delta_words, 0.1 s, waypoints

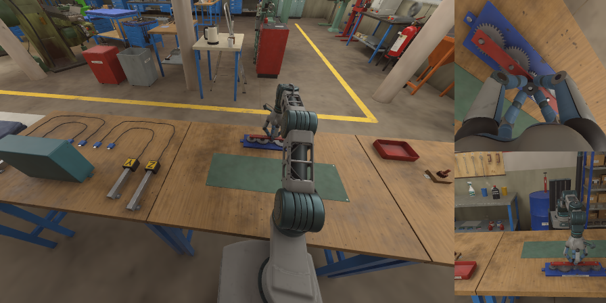R 268 621 705, 0 100 0, 99 0 -13, 25, tips 0 -21 157, 22 0 157, 0 23 157, -22 0 157. Base. Camera 697, 0 74 68, 100 0 0

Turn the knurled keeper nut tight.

R right 1 up 1 cw 52 close 15t500514493i475500486m500475487r522500488 B500500500
